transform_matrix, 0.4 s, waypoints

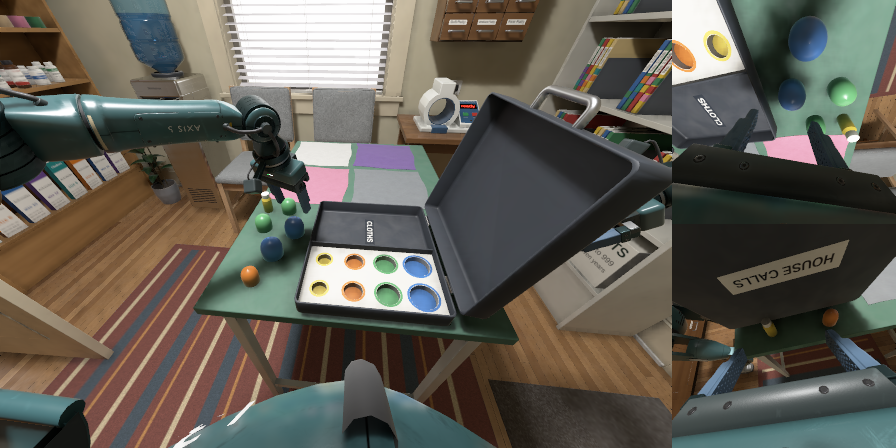R 479 -358 138, 1 77 -63, 100 -1 0, 110. L 553 156 107, 23 -11 -97, 43 91 0, 70. Base. Head 6 40. Camera 114 8 421, 76 7 -65, 10 -100 0
right matrix: 0.009 1.000 0.006 0.479 0.633 -0.010 0.774 -0.358 0.774 -0.003 -0.633 0.138; gripper: 0.110
left matrix: -0.875 0.425 0.232 0.553 0.410 0.905 -0.111 0.156 -0.257 -0.002 -0.966 0.107; gripper: 0.070
base: 0.000 0.000 0.000
head: 0.098 0.701

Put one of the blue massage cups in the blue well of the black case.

right matrix: 0.009 1.000 0.006 0.479 0.632 -0.010 0.775 -0.358 0.775 -0.003 -0.633 0.138
left matrix: -0.875 0.425 0.232 0.561 0.410 0.905 -0.111 0.162 -0.257 -0.002 -0.966 0.082
